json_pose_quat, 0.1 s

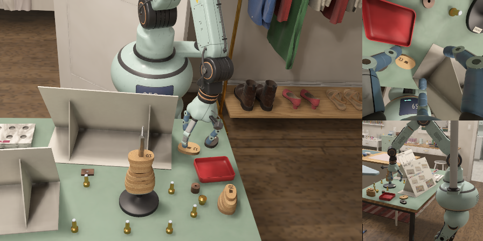R 450 93 137, -1 -16 -99, -16 -98 16, 83, tips 0 -50 147, 43 25 147, -43 25 147. Base. Camera 1527 -155 991, -80 15 -58, 12 99 9
{"arm": {"position": [0.450, 0.093, 0.137], "rotation": [0.078, 0.994, -0.078, 0.000], "gripper": 0.083, "thumb": [0.000, -0.050, 0.147], "index": [0.043, 0.025, 0.147], "middle": [-0.043, 0.025, 0.147]}, "base": [0.000, 0.000, 0.000]}

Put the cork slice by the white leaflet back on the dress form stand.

{"arm": {"position": [0.404, 0.114, 0.118], "rotation": [0.047, 0.993, -0.108, -0.003]}}
